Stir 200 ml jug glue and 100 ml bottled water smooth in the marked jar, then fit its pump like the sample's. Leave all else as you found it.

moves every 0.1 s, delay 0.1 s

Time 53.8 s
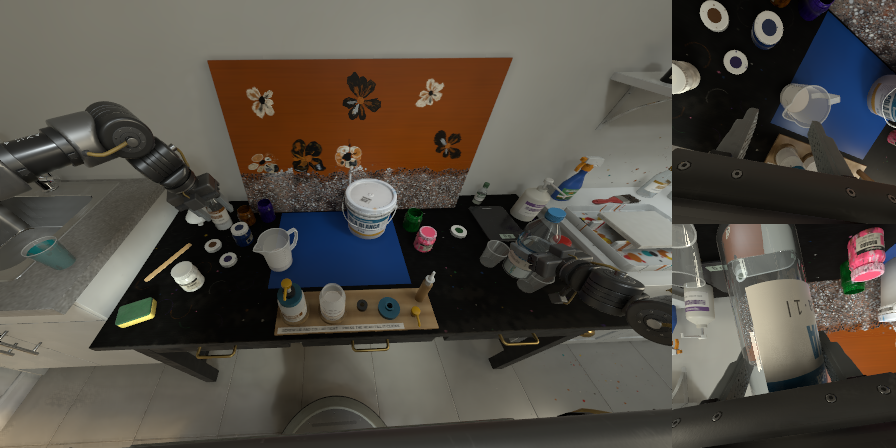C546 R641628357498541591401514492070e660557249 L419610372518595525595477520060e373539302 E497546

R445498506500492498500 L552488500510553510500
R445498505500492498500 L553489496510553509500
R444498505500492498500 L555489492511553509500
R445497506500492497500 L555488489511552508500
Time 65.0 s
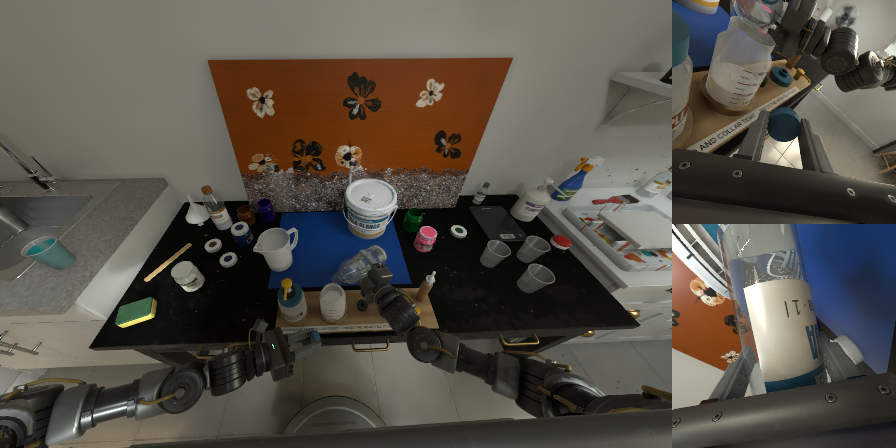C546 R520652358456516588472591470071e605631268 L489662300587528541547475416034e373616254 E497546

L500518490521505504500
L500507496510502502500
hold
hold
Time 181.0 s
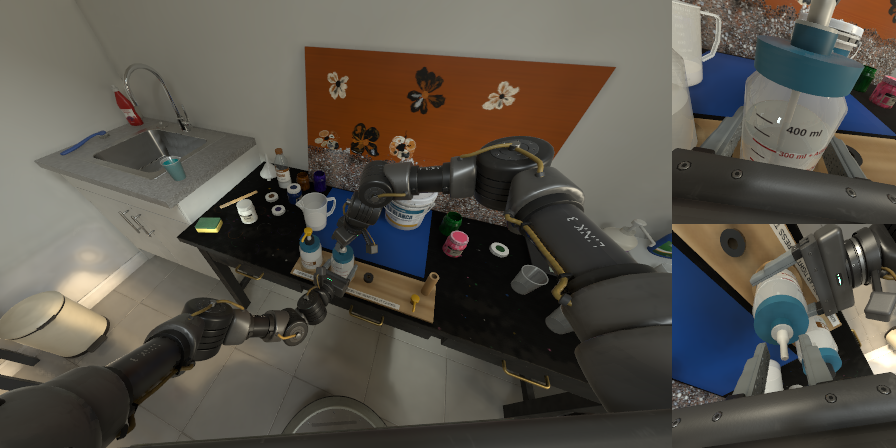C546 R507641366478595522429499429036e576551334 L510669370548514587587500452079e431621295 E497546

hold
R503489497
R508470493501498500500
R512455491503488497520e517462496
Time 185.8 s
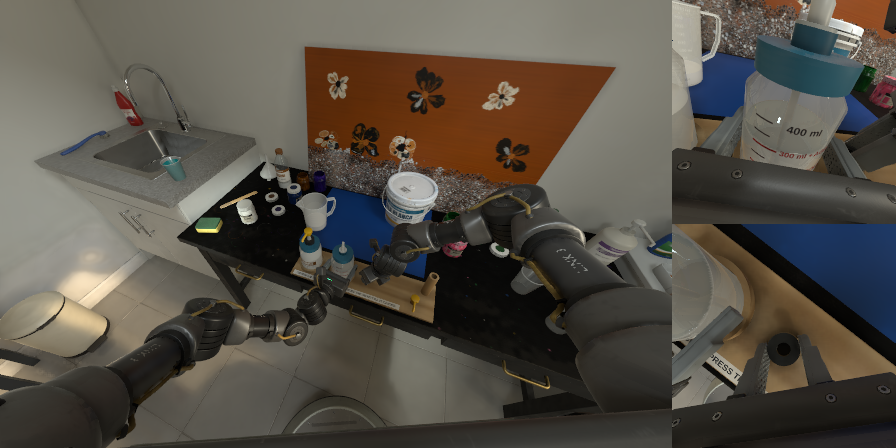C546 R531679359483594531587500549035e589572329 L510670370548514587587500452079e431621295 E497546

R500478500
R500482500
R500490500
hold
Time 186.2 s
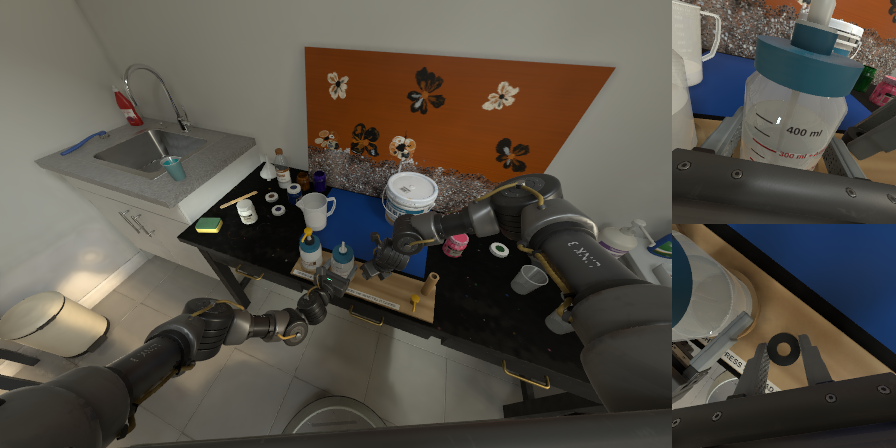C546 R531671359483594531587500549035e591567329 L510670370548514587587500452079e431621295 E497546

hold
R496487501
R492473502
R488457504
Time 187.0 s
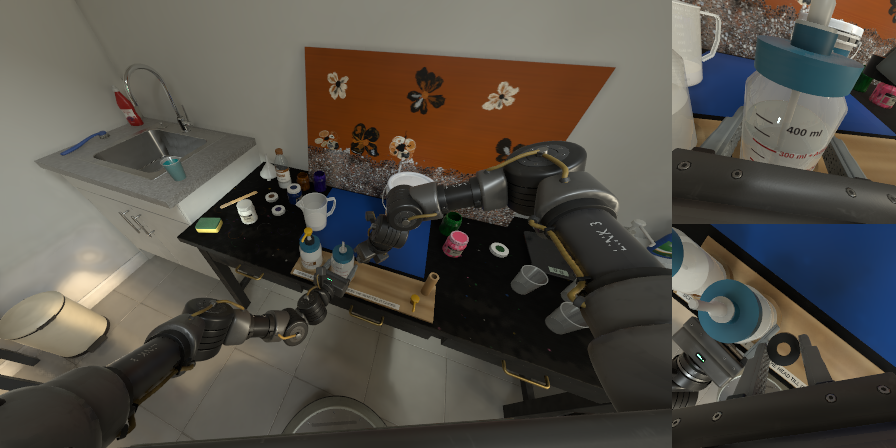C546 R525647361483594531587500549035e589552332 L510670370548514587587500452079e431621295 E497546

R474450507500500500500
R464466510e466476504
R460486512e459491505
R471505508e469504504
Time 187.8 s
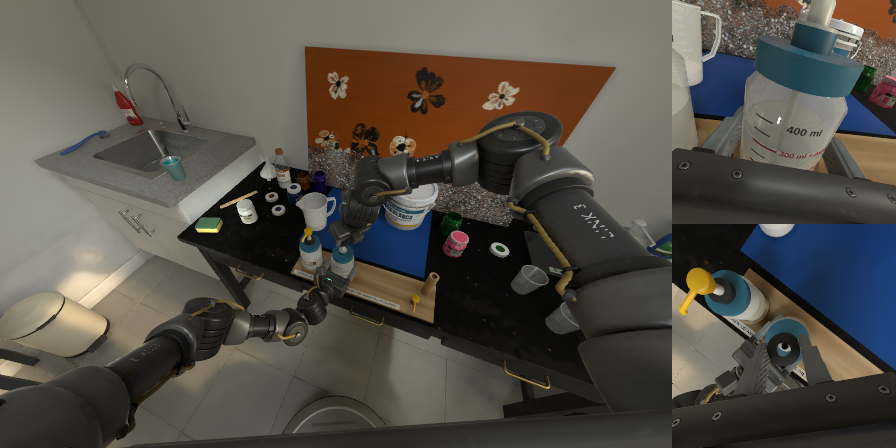C546 R507636366483594531587500549035e573542334 L510669370548514587587500452079e430621295 E497546

R499521500
R499514500
R500506499
hold
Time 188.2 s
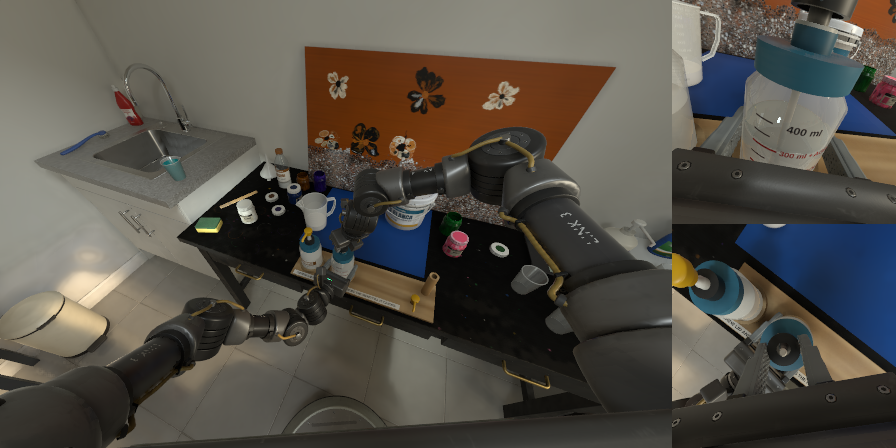C546 R507643366483594531587500549035e572548334 L510669370548514587587500451079e431621295 E497546

hold
hold
R500502501
R500505501
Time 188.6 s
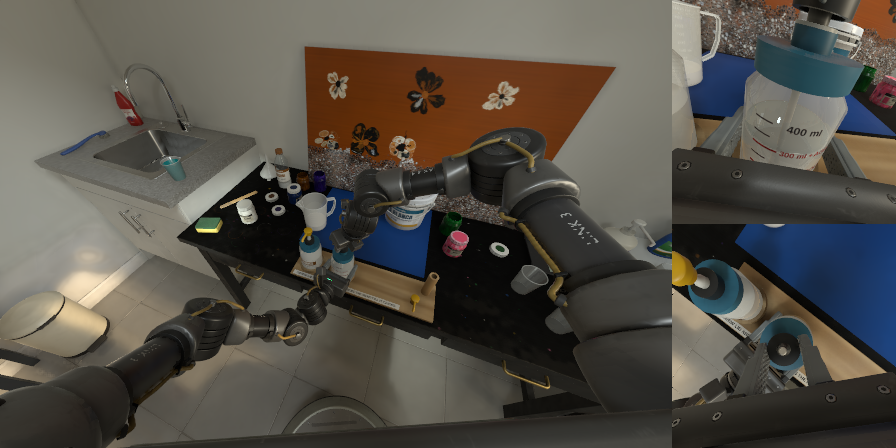C546 R507643366483594531587500549035e572548334 L510669370548514587587500452079e431621295 E497546

R500507500
R500506499
hold
R500501500
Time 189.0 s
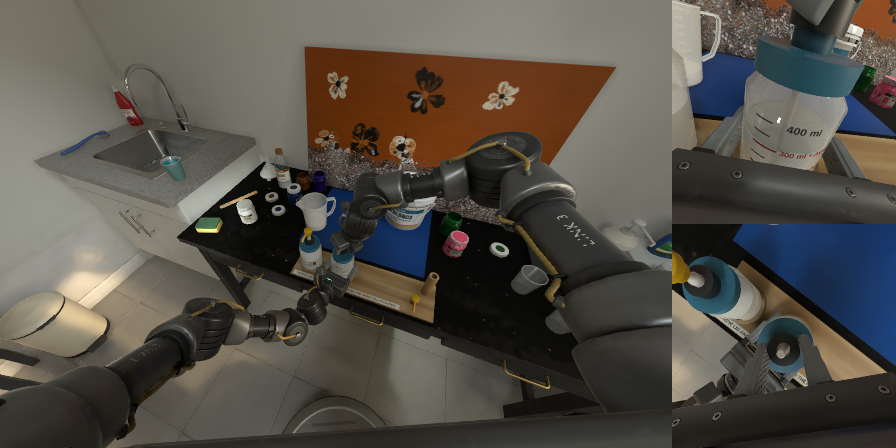C546 R507645366483594531587500549035e572550334 L510669370548514587587500452079e431621295 E497546

hold
hold
hold
R500501500500500500490
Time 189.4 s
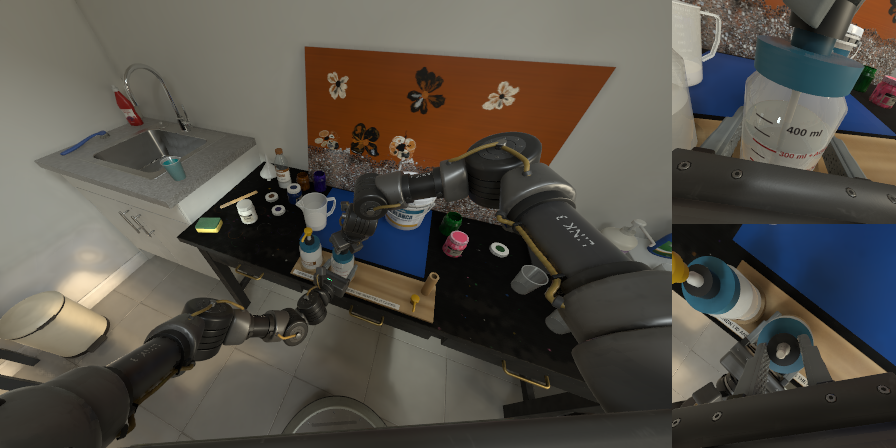C546 R507645366483594531587500549035e572550334 L510669370548514587587500452079e431621295 E497546

R500502500500500500515
hold
hold
hold
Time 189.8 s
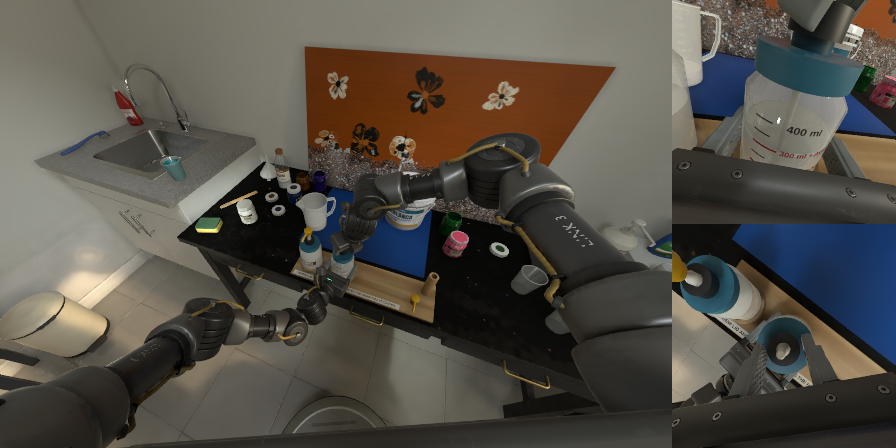C546 R507646366483594531587500549049e572550334 L510669370548514587587500452079e431621295 E497546

R500500500500498499500
R500500500500490496500
R500500500501480492500
R500500499500467488500
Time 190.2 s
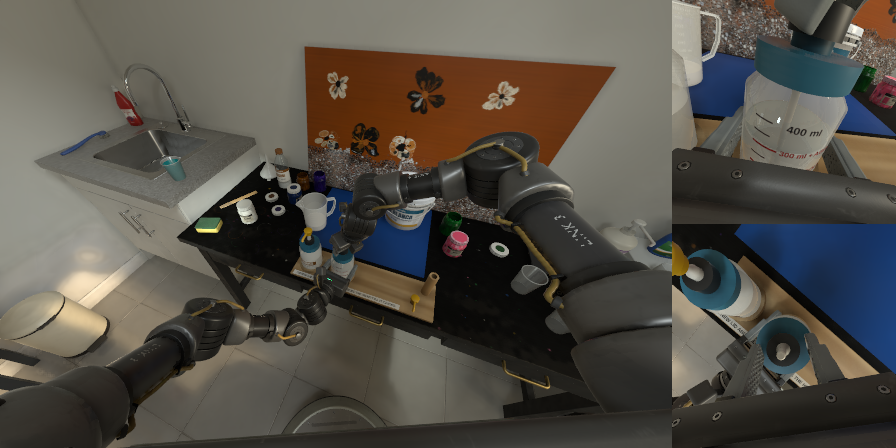C546 R507646366484594530582497556050e571550334 L510669370548514587587500452079e431621295 E497546

R500500499500458486500e483484500
R500500500499453485500
R500501500499453486500
R500500500498452487500
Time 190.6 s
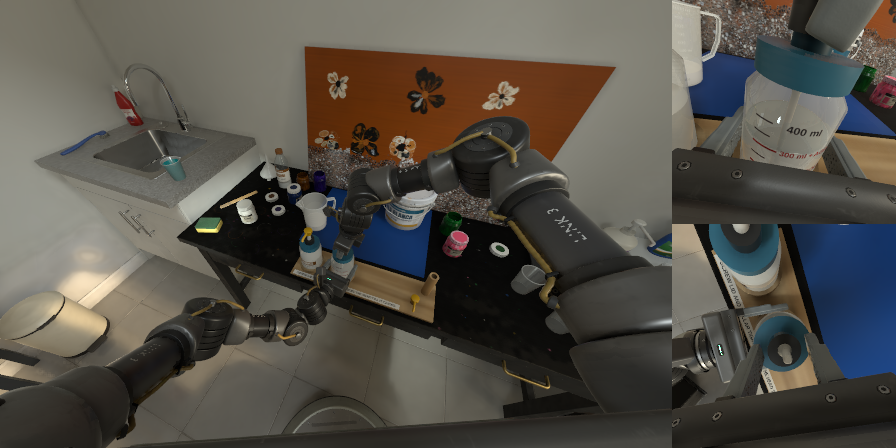C546 R507646366488597521537485592050e565544334 L510669370548514587587500452079e431621295 E497546

R500500499497451488500e482493498
R501500499497451489500e485499499
R501501499496451491500e486503499
R500500500495452492500e486503499
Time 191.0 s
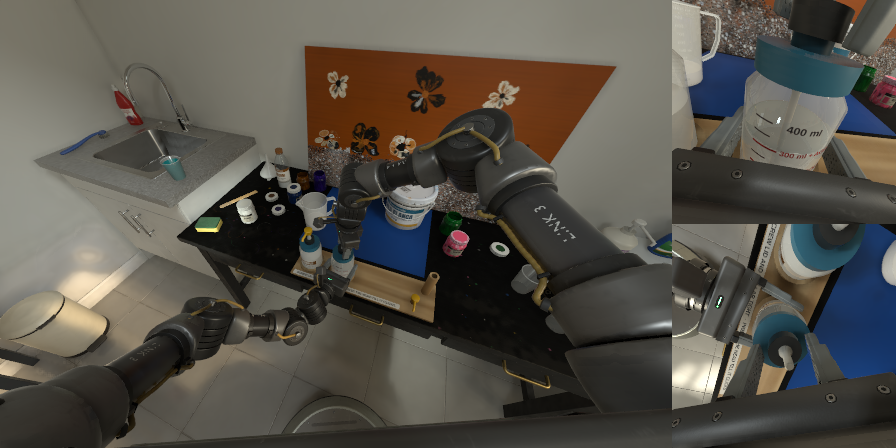C546 R508646365493599510468488594050e558542333 L510670370548514587587500451079e430622295 E497546

R501501499495453493500
R499500499495461495500
R500499500496470497460
R500500500498484499460
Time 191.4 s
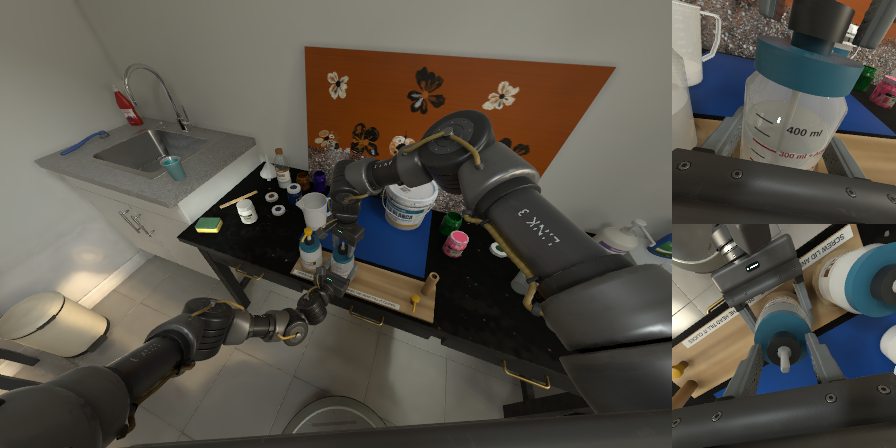C546 R507647365498600501420498560050e551542333 L510669370548514587587500452079e431621295 E497546

R501499501499494500460
R501500500500499500463
R500500500500504500500
R500500500500524500500
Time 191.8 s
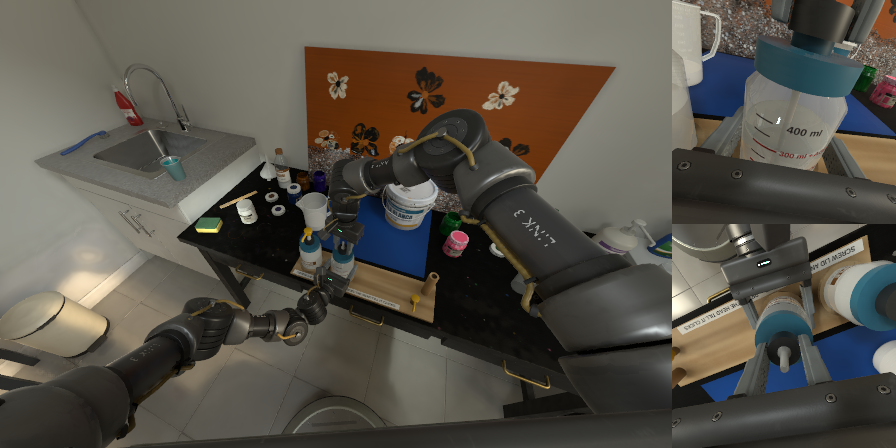C546 R507646365499600499415499552034e549541332 L510669370548514587588500452079e430621295 E497546

R500500500500546500500
R500500500500559500500
R500500500500562500500
R500500500500562500500
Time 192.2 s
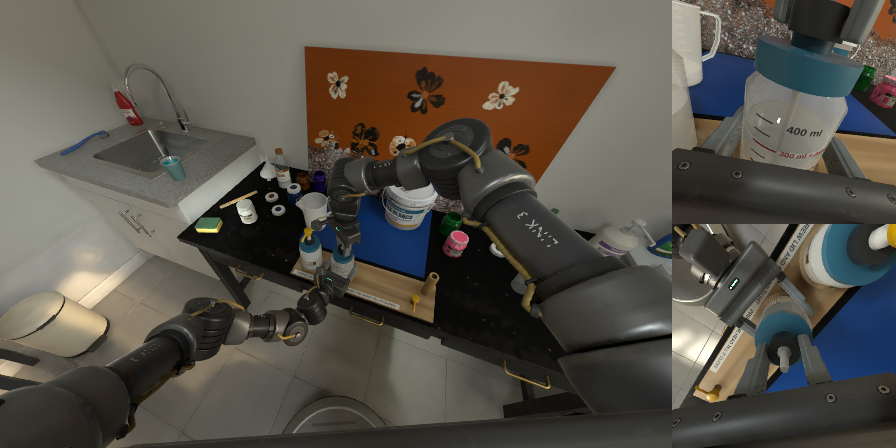C546 R507647365499600500462499593034e551545333 L510669370548514587587500451079e430621295 E497546

R500500500500561500500
R500500500500561500500
R500500500500561500500
R500500500500561500500
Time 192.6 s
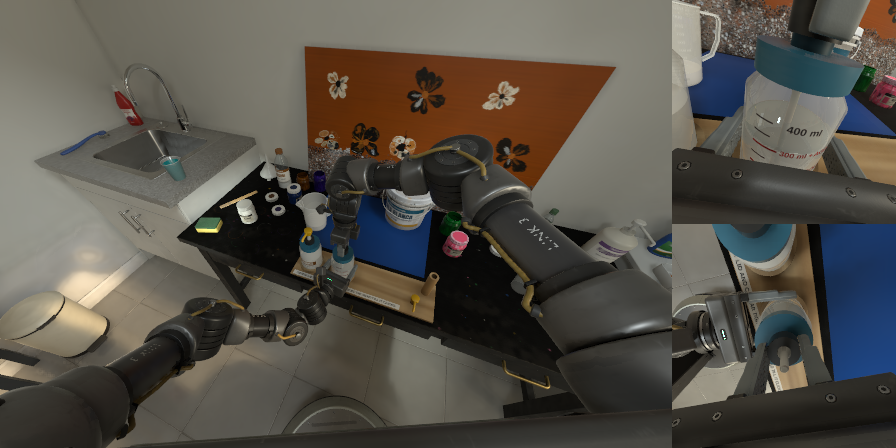C546 R508647365499600501535500594034e554551333 L510669370548514587587500451079e431621295 E497546

R500500500500562500500e500507500
R500500500500562500500e498501500
R500500500500561500500e497497500
R500500500500561500500e498501500
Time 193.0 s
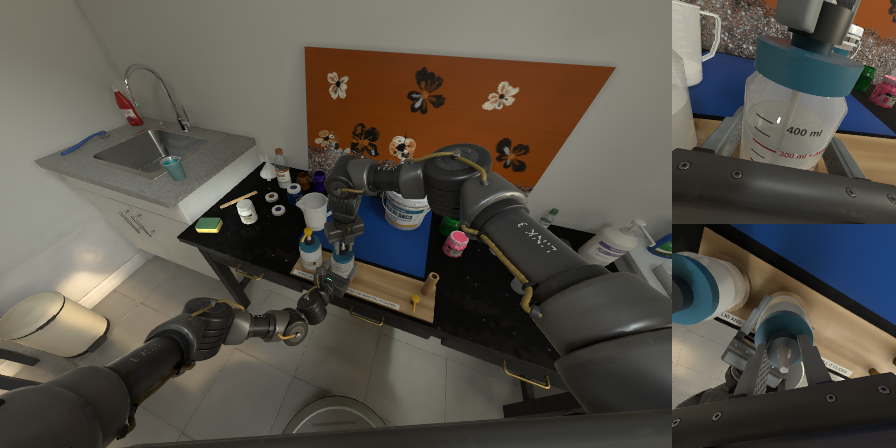C546 R508647365500600501597500525034e554555333 L510670370548514587587500451079e431621295 E497546

R500500500500562500500e498501500
R500500500500561500500e497498500
R500500500500561500500e497498500
R500500500500562500500e497501501
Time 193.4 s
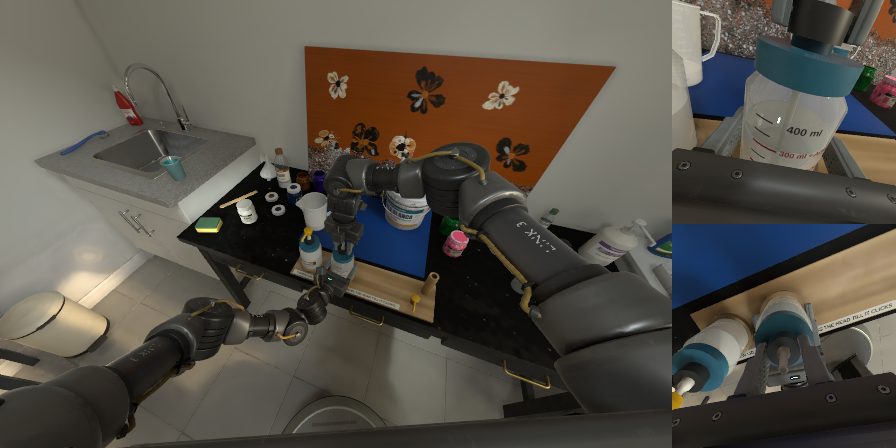C546 R508647365501600501582500443034e554554333 L510669370548514587587500451079e430621295 E497546

R500500500500562500500e498500500
R500500500500561500500e498499500
R500500500500561500500e498501501
R500500500500562500500e499500500
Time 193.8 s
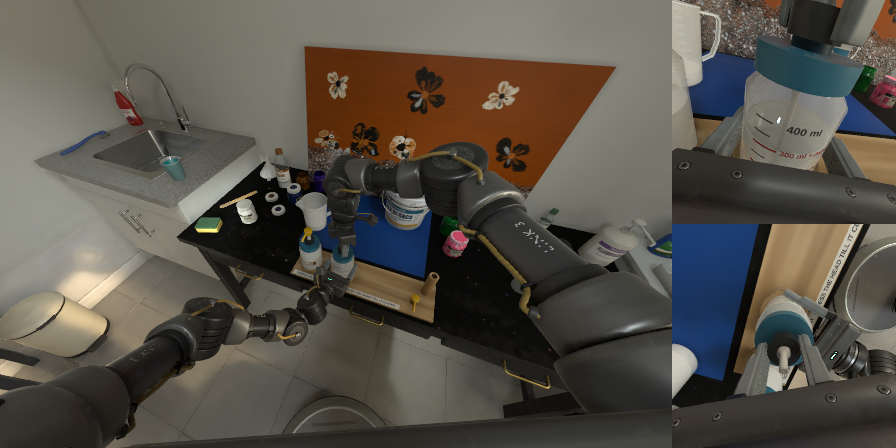C546 R508647365501600500511500401034e553554333 L510669370548514587587500451079e430621295 E497546

R500500500500561500500e499499500
R500500500500561500500e501500499
R500500500500562500500e501501500
R500500500500562500500e501500500
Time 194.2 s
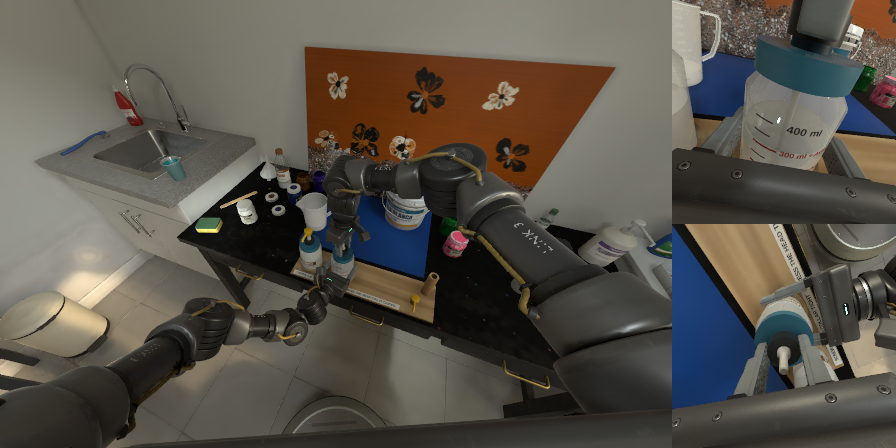C546 R508647365501600499433500426034e553554333 L510669370548514587587500451079e431621295 E497546

R500500500500558500510
R500500500500538500500
hold
hold
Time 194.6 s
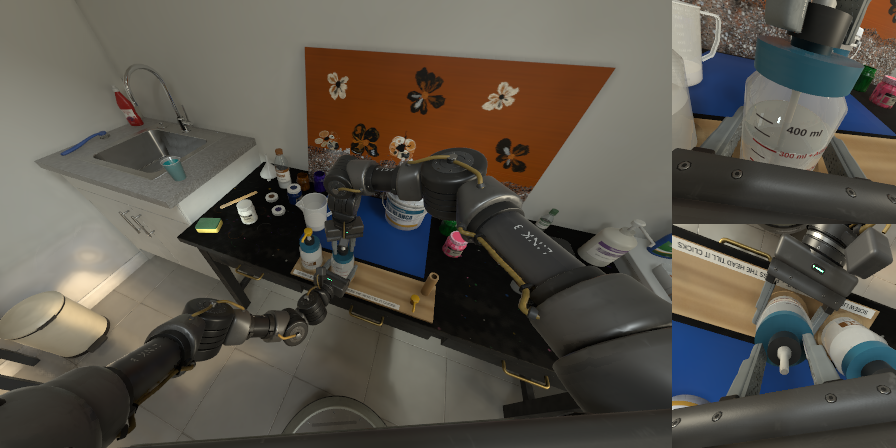C546 R508648365500600499401500483044e553556333 L510670370548514587587500452079e431621295 E497546

R500500499500496500500
R500500499500475500500
R500500500500452501500e498487500
R500500500500439501500
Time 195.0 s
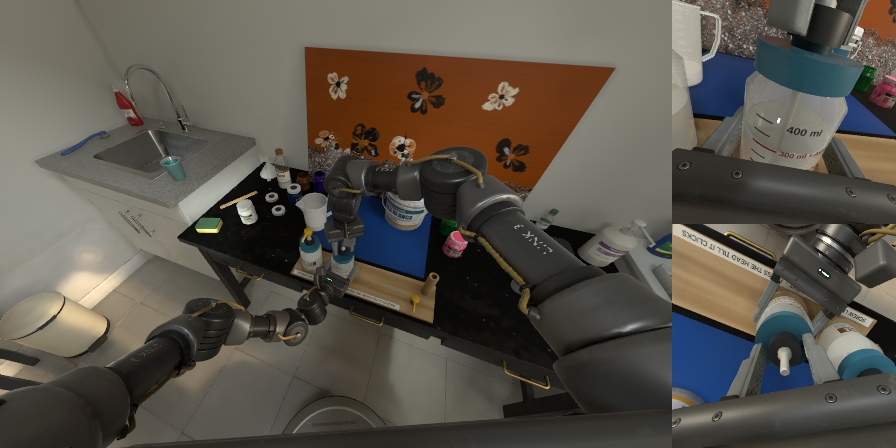C546 R508648365500600499407500463044e553556333 L510670370548514587587500452079e431621295 E497546

R500500500500437500500
R500499500500436500500
R500499500500436500500e492482499
R500500500500436500500
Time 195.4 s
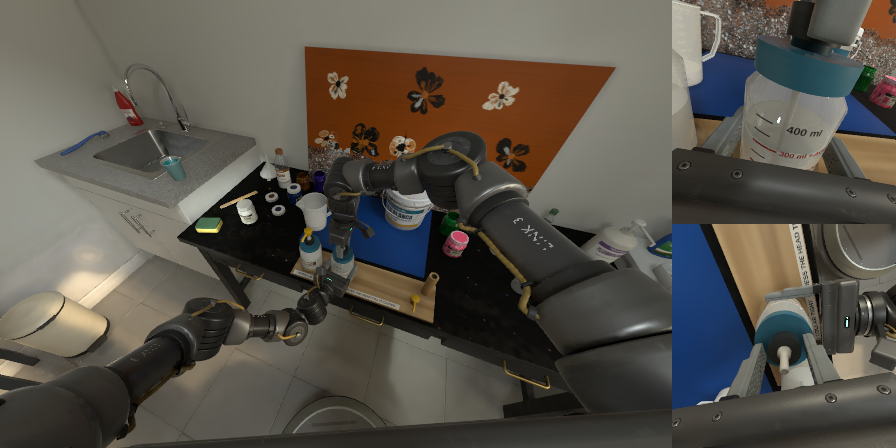C546 R508647365501600499469499405044e551550333 L510669370548514587587500452079e431621295 E497546

R500500500500436500500e497493500
R500500500500437500500
R501500500500436500500e501500500
R500499501501436500500e503499501
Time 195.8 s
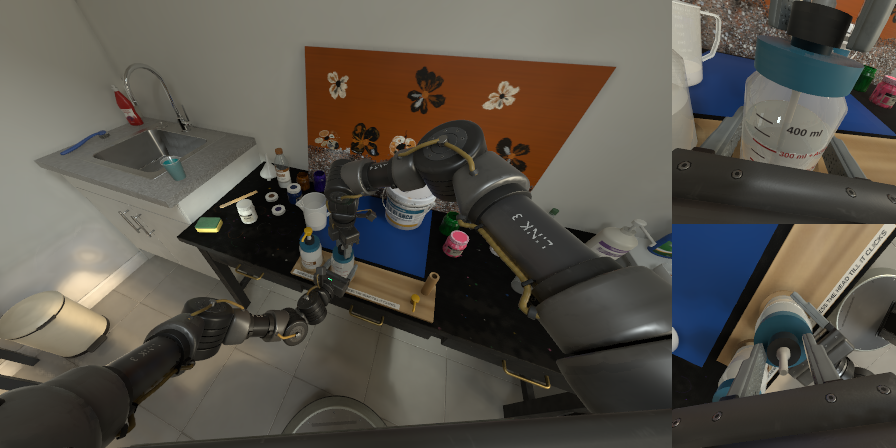C546 R508647365501600500554499416044e549545333 L510669370548514587587500452079e430621295 E497546

R500500500500436500500e503501501
R500500500500436500500e503500501
R500500500500436500500e501498500
R500500499500436500500e502500500
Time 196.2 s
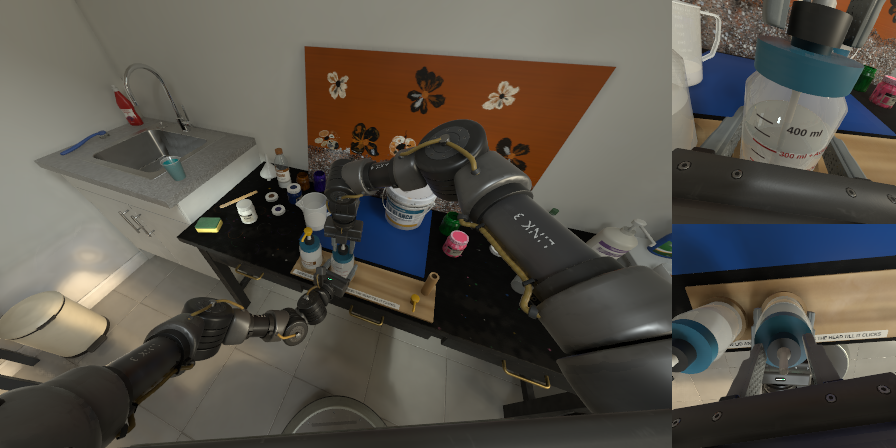C546 R508647365501600501599499490044e550545333 L510669370548514587587500451079e430621295 E497546

R500500500500440500500e503501501
R500500500500461500500
R500500501500483500500
hold
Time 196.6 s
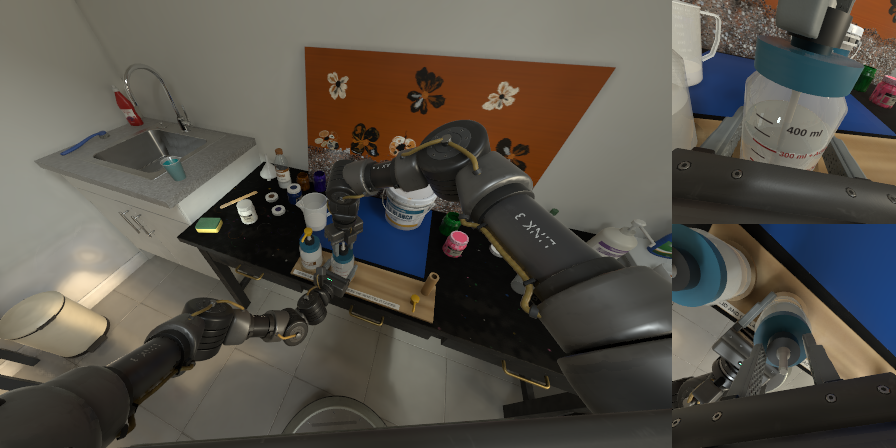C546 R508647365500600501584499554044e550545333 L510670370548514587587500452079e431621295 E497546

hold
hold
R500499499500476500500e503500501
R500499499500451500500e504502501
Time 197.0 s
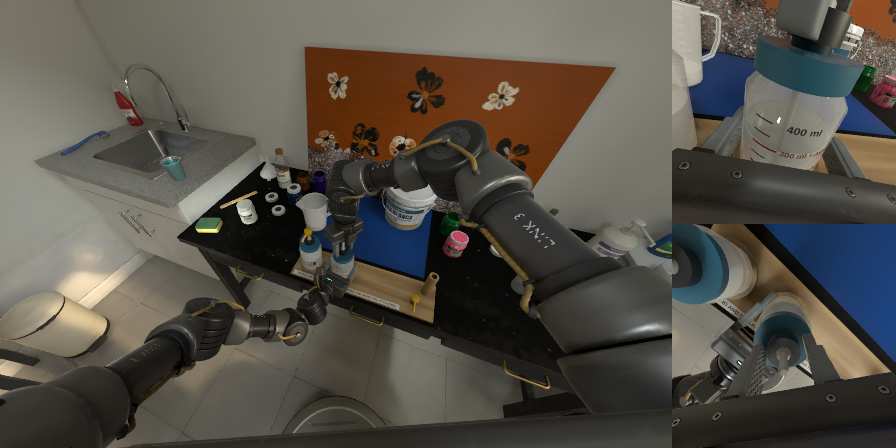C546 R508647365500600501582499557044e550545333 L510670370548514587587500452079e431621295 E497546

R500500500500438500500
R500500500500437500500e500498500
R500500500500435500500e500499500
R500500500499436500500e501503501
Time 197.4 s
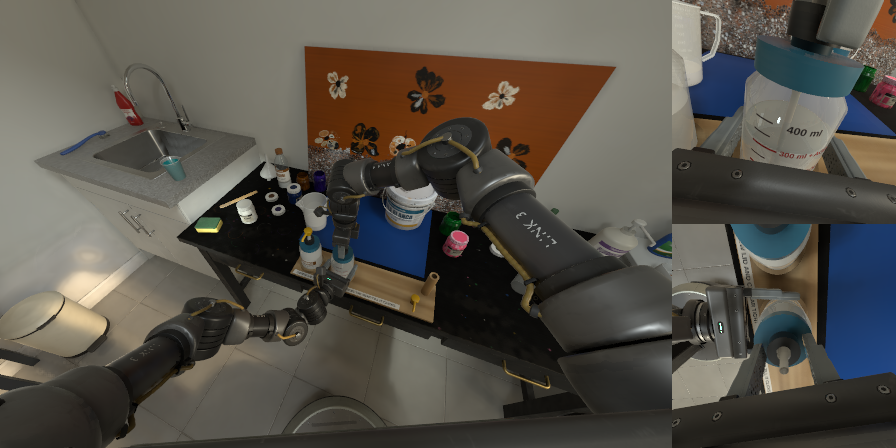C546 R507647365499600501511499599044e551544333 L510669370548514587587500452079e431621295 E497546

R500500500499437500500e500502501
R500500500500436500500
R500500499500436500500
R500499499500440500460
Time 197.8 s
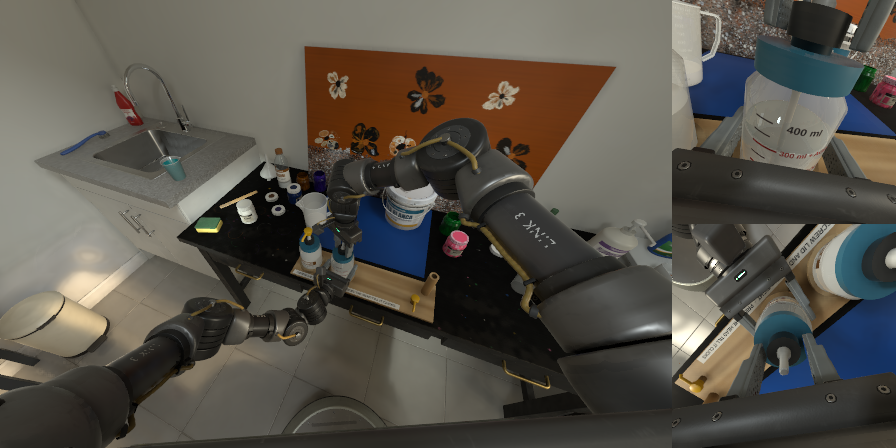C546 R508647365499600500430500571044e550545333 L510669370548514587587500452079e430621295 E497546

R500499500500461500460
R501500500500484500460
R500500500500497500461
hold
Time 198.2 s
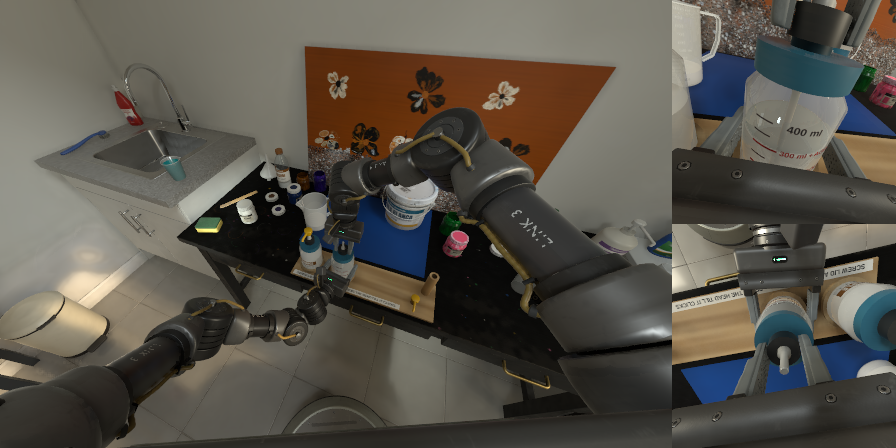C546 R508647365499600499405500533035e547540332 L510669370548514587587500452079e431621295 E497546

hold
R500500500500504500500
R500500500500525500500
R500500500500548500500
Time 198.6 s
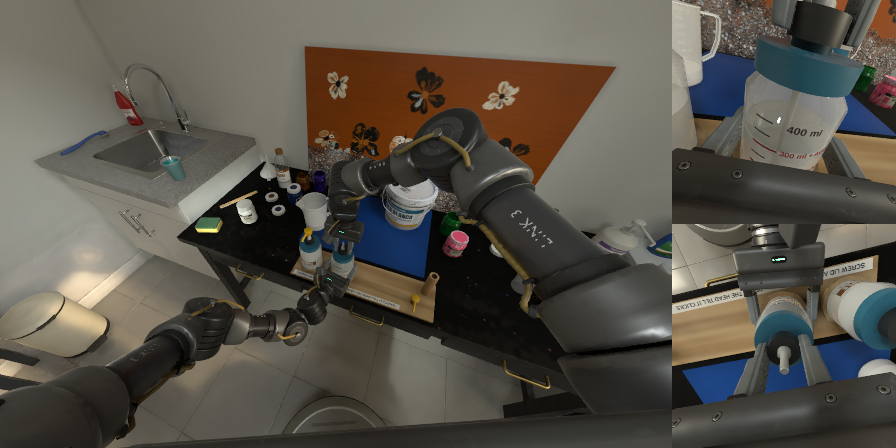C546 R508647365500600499407500537034e547541332 L510669370548514587587500451079e431621295 E497546

R500500500500561501500
R500500500500564501500
R500500500500564500500
R500500500500563500500
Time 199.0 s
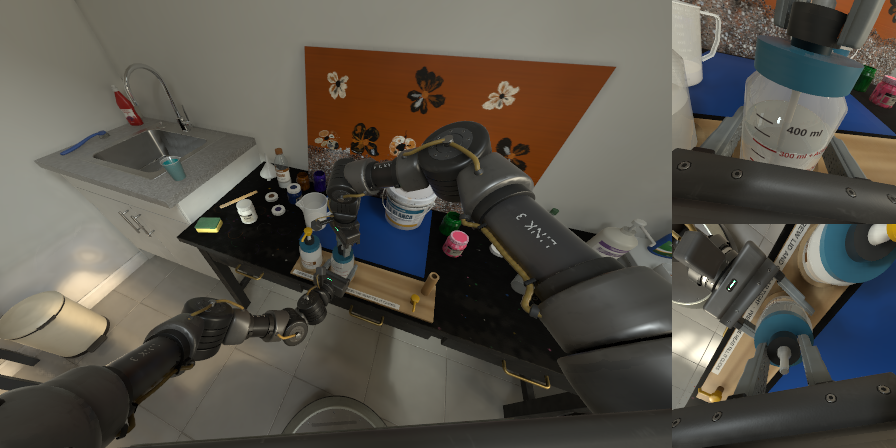C546 R507647365499600500464500593034e551546333 L510669370548514587587500451079e430621295 E497546

R500500500500564500500
R500500501500563500500
R500500501500564500500
R500501500501564500500e503510500
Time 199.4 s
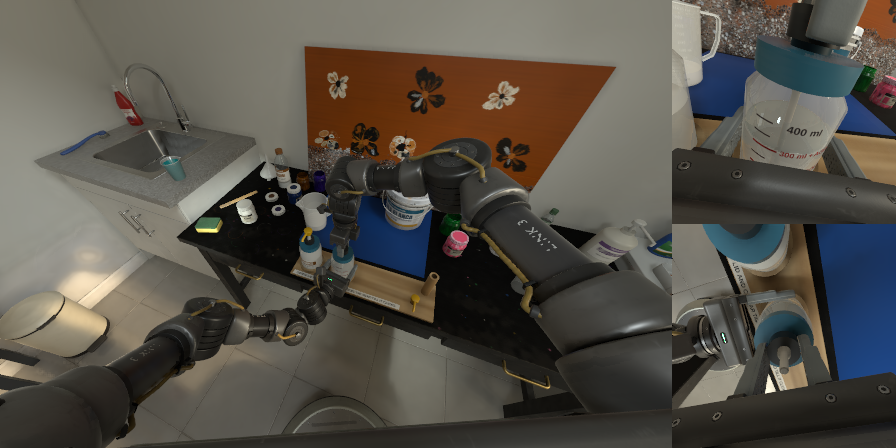C546 R508647365499600500540500592034e554552333 L510669370548514587587500452079e430621295 E497546

R500501500501564500500e501504500
R500501500500563500500e498501500
R500500500500564500500e498501500
R500500500500564500500e497499501
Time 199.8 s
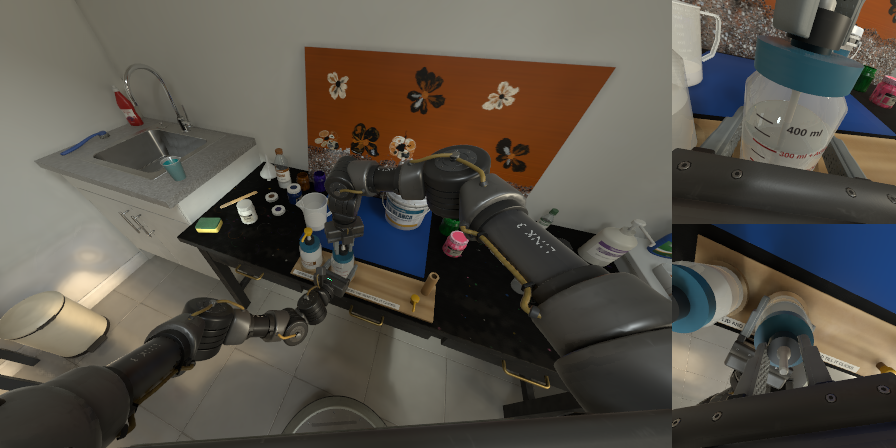C546 R508648365500600501599500516034e554555333 L510669370548514587587500452079e431621295 E497546

R500500500500564500500e498500500
R500500500500563500500e496498501
R500500500500564499500e496500499
R500500500500564500500e497499500 Le500500500
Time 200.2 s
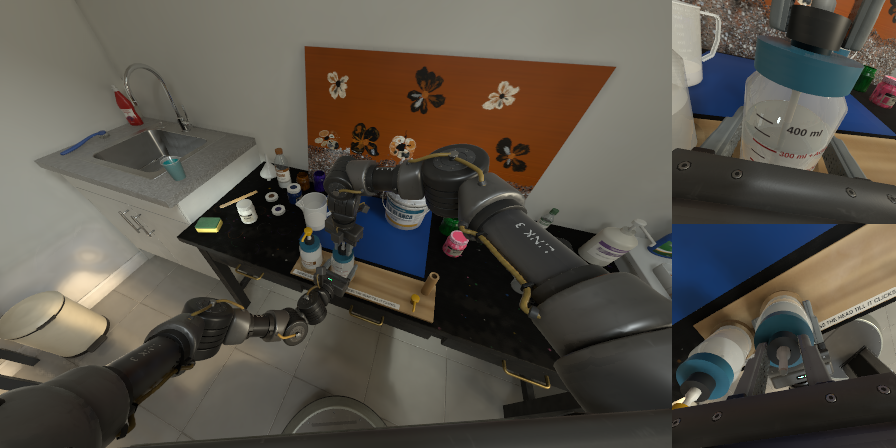C546 R508647365501600501574500433034e554555333 L510669370548514587587500452079e431621295 E497546

R500500500500564500500e498499500
R501500500500564500500e498500501
R501500499500565500500e500502501
R501500500500565500500e501502500
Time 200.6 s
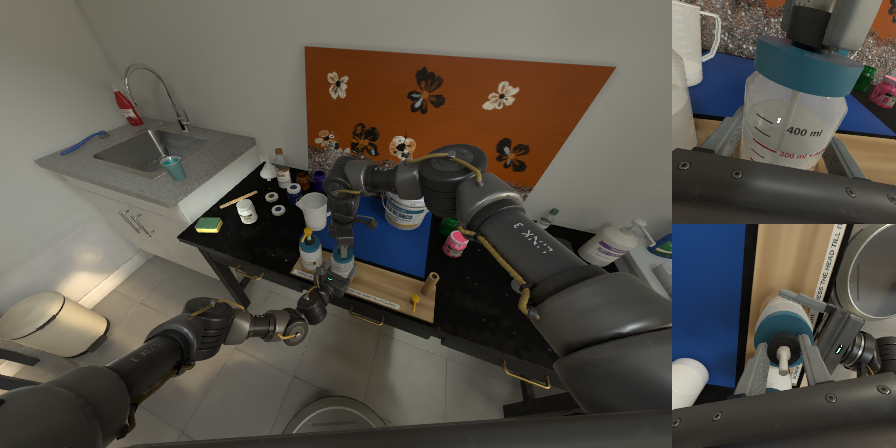C546 R508648365501600500495500400034e553555333 L510669370548514587587500451079e431621295 E497546

R500500500500564500500e500501500
R500500500500563500500e501502500
R500500500500564500500e501500500
R500500500500560500510
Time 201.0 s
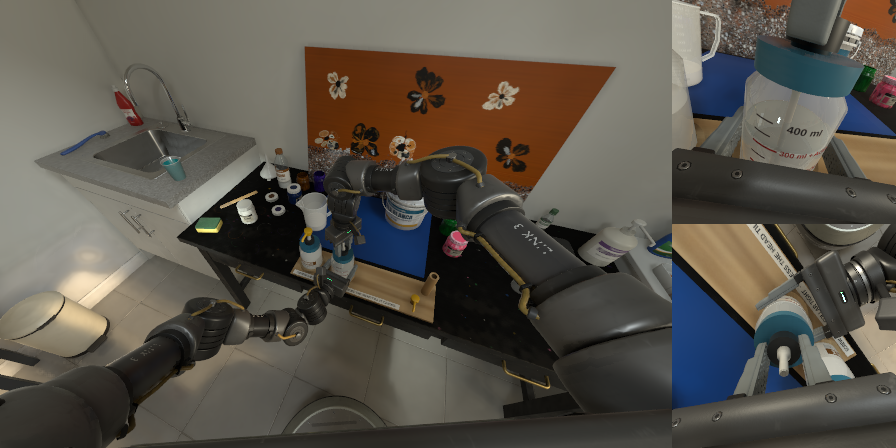C546 R508648365500600499419500441034e553555333 L510669370548514587587500451079e431621295 E497546

R500500500500539500500
R500500500500517500500
hold
R499500499500496500500
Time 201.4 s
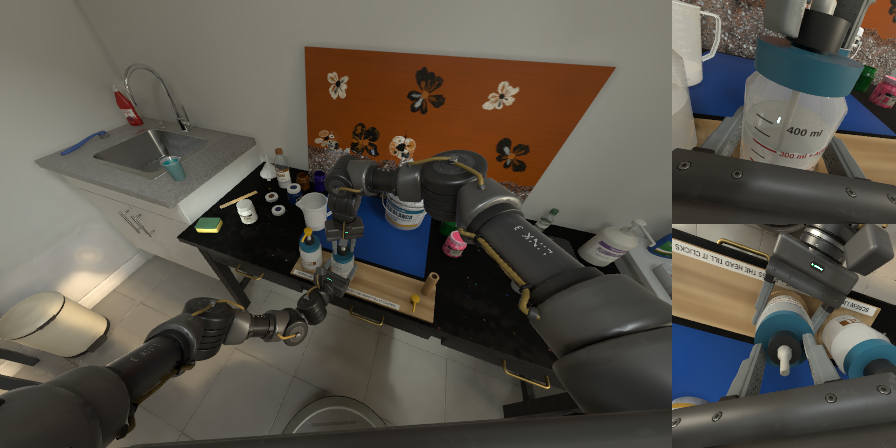C546 R508648365500600499401500484044e554557333 L510669370548514587587500452079e430621295 E497546

R500500499500477500500
R500500500500456500500e496487500
R500500500500445500500
R500499500500443500500
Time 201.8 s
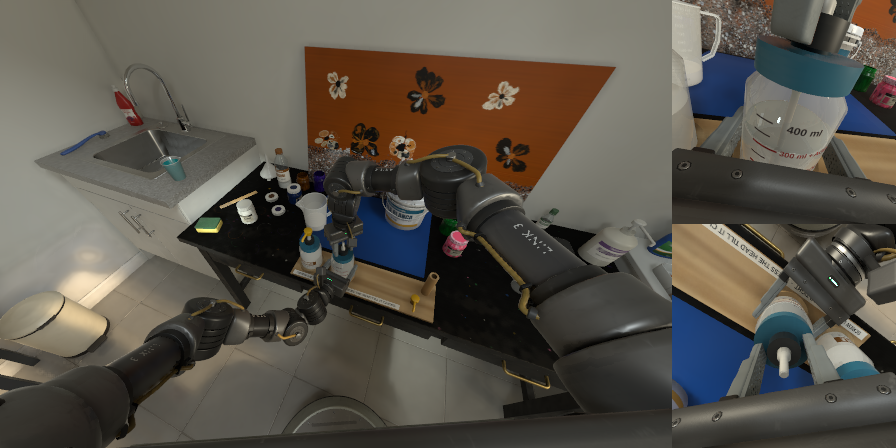C546 R507648365501600499415500447045e553555333 L510669370548514587587500452079e430621295 E497546

R500500500499443500500
R500500500500442500500e493483499
R500500500500442500500
R501499500500442500500
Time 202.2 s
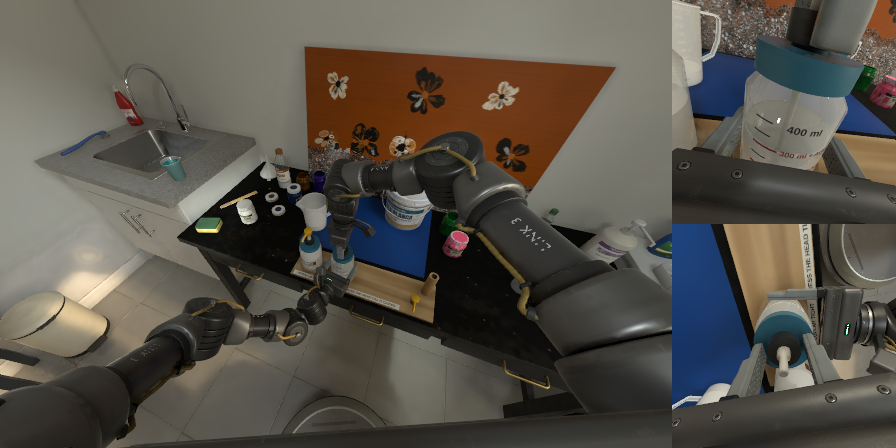C546 R508648365501600500480500402045e550550333 L510670370548514587587500452079e431621295 E497546

R500500500500443500500e499496500
R500500500500443500500
R500500500500442500500e501500500
R500499501500446500460e502499501
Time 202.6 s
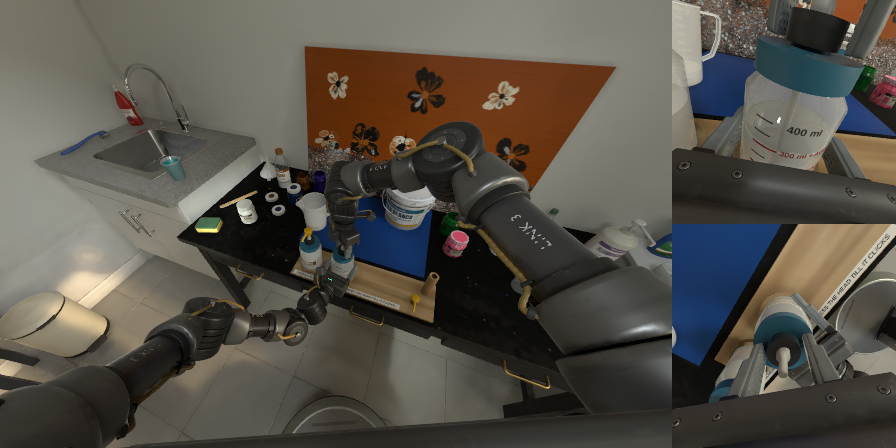C546 R508648365501600500556499417045e549546333 L510669370548514587587500452079e430621295 E497546

R500500500500464500460
R500500500500485500460
R500500500500497500490
R500500500500504500490
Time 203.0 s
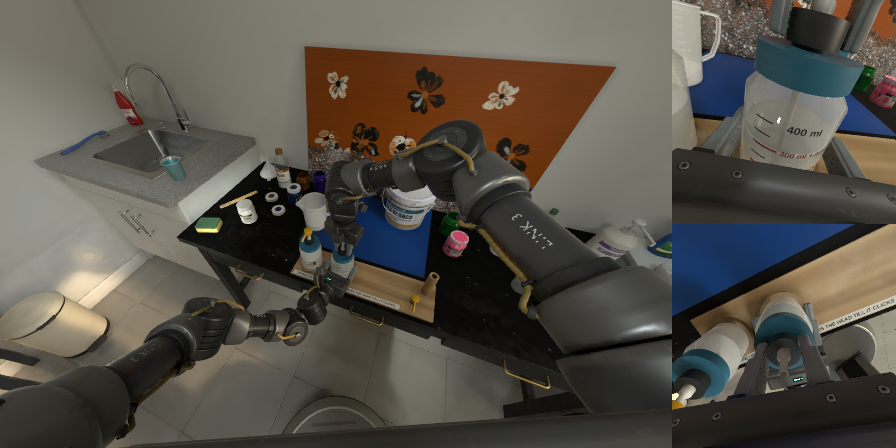C546 R508648365501600501585499448035e549545333 L510669370548514587587500452079e430621295 E497546

R500500499500523500490
R500500499500543500500
R500500500500555500500
R500500500500557501500
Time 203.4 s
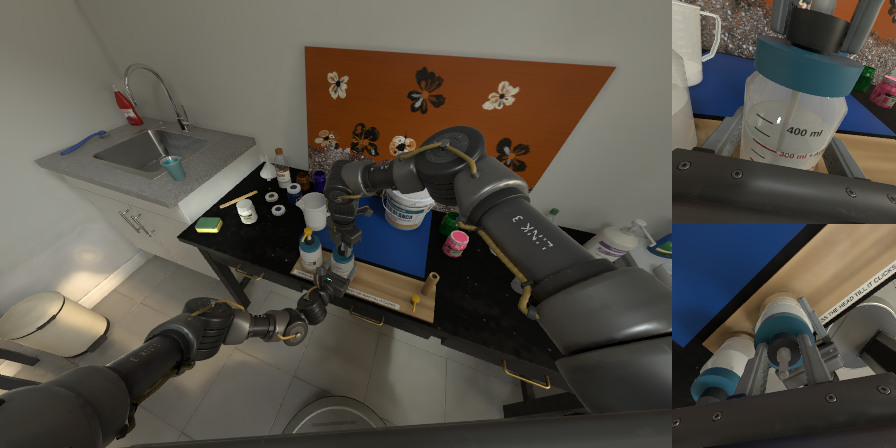C546 R508648365502600500559499419034e550548333 L510669370548514587587500451079e430621295 E497546

R500500500500557501500
R500500500500557500500
R499500500500557500500e501509500
R499500500500556500500e502505499
